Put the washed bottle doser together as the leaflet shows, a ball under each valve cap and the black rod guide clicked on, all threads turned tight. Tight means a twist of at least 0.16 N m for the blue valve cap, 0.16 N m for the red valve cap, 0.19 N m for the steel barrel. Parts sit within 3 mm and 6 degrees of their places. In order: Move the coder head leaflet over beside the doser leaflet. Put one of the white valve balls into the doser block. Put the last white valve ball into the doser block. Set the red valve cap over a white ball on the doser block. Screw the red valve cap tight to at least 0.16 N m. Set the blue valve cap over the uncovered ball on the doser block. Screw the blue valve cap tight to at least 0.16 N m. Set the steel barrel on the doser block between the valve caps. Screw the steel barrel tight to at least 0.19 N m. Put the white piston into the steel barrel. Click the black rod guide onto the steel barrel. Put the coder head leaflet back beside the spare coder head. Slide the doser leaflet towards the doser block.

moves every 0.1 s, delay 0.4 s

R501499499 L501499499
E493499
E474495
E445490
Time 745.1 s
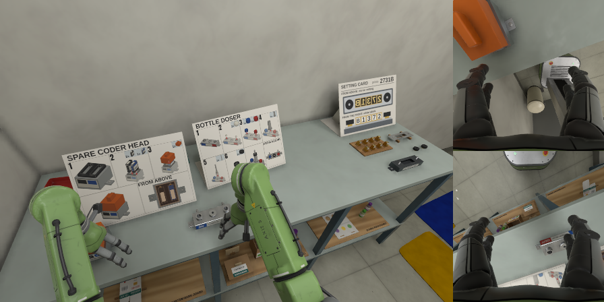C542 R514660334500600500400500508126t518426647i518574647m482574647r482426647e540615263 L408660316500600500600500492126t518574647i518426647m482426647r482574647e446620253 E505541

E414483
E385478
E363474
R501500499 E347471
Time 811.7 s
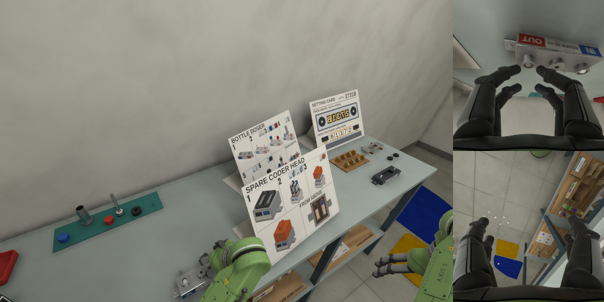C537 R622659311500600500422500563126t518426647i518574647m482574647r482426647e571616258 L489669337464582545422500437024t518520647i518480647m482480646r482520647e463646256 E504536

L451493520496463493500
L449494520497462492500
L449495518498462492500
L449496518499463492500
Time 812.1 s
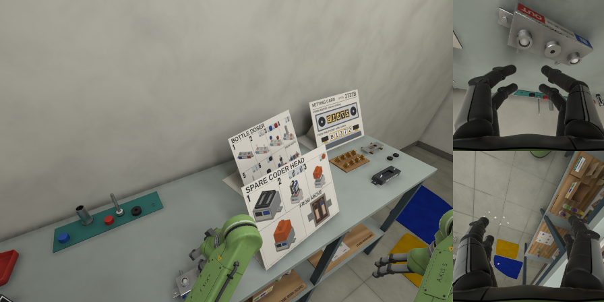C537 R622659311500600500422500563126t518426647i518574647m482574647r482426647e570617258 L480663341458585531442501418042t518529647i518471646m482472646r482528647e465642262 E504536

L448497518501463492500
L449498518502463492500
L449498518503463493500
L448499518505463493500
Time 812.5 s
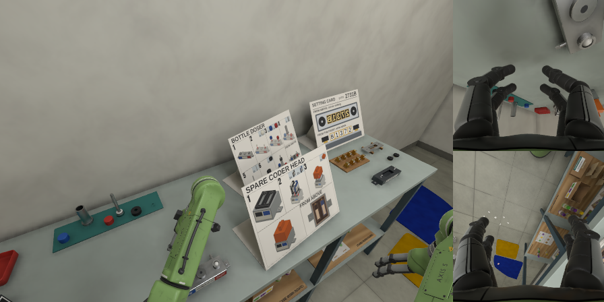C537 R622659311500600500422500563126t518426647i518574647m482574647r482426647e571616257 L458661348459591501496500400044t518530647i518470647m482470646r482530647e462629275 E504536

L449500517506464494500
L449500517507464495500
L449500517508463495500
L449502517508463496500
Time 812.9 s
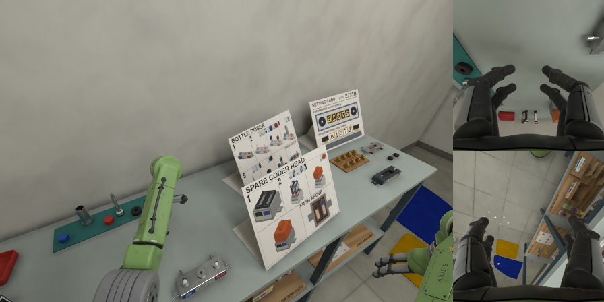C537 R622659311500600500422500563126t518426647i518574647m482574647r482426647e571616257 L433660357477596483557499418044t518530647i518470647m482470646r482530647e449614292 E504536

L450503517509463498500
Re501501501 L451504517509463499500e469481511
L451506517510464500500e471484510
Re501500501 L453508517510465502500e473492509
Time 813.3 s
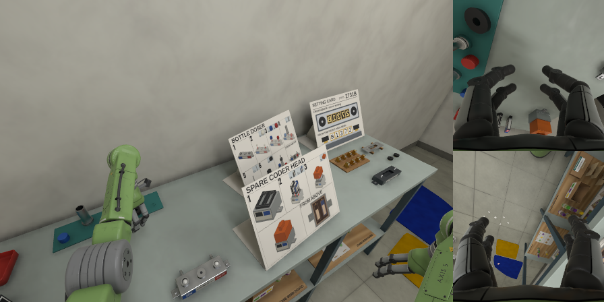C537 R622658311500600500422500563126t518426647i518574647m482574647r482426647e571616257 L412661365494599484592499461044t518530647i518470647m482470646r482530647e435606301 E504536

Re500498501 L465512512508472502500e481500506
Re500497501 L478512508506481502500e489503503
L490510503503490502500
hold
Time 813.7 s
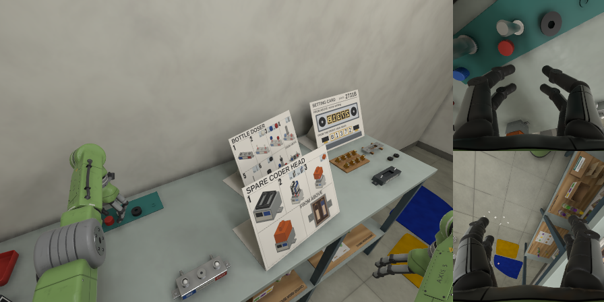C537 R622658311500600500422500563126t518426647i518574647m482574647r482426647e571617257 L393663372501600493600499509044t518530647i518470647m482470646r482530647e425600304 E504536

hold
hold
hold
hold
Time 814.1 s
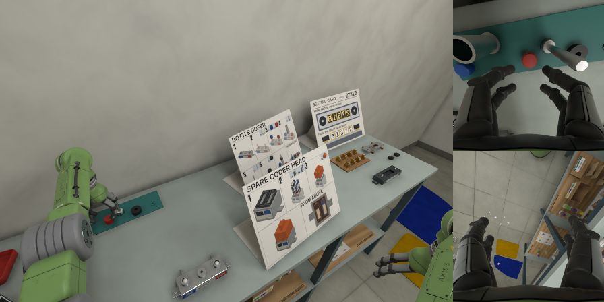C537 R622657311500600500422500563126t518426647i518574647m482574647r482426647e571615257 L384666375501600499594499534044t518530647i518470647m482470646r482530647e419599306 E504536

L501500500
L502500500
hold
hold
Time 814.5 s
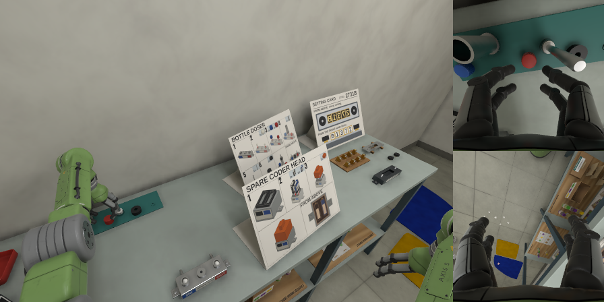C537 R622657311500600500422500563126t518426647i518574647m482574647r482426647e571615257 L385667375500600500594500533044t518530647i518470647m482470646r482530647e419599306 E504536

hold
L500509498t500498500i500502500m500502500r500498500e499498502
L500518499t500494499i500508499m500507499r500492499
L499521499t500498500i500502500m500501500r500498500
